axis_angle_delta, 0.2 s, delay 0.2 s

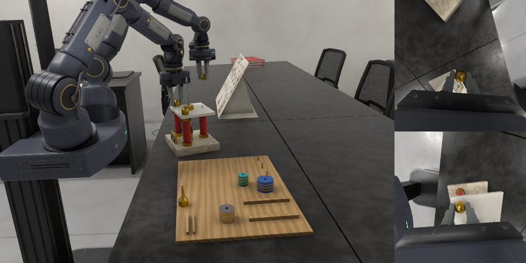R 355 210 166, 0 0 -100, 96 30 0, 25. L 463 450 222, 0 0 -100, -85 52 0, 25. Base. Camera 481 -1149 483, -4 95 -31, 100 2 -6

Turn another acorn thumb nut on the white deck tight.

right position: 0.0 0.0 0.0; rotation: -0.01 -0.01 -1.00 24.6; gripper: 4.0
left position: 0.0 0.0 0.0; gripper: 1.9
base: 0.0 0.0 0.0
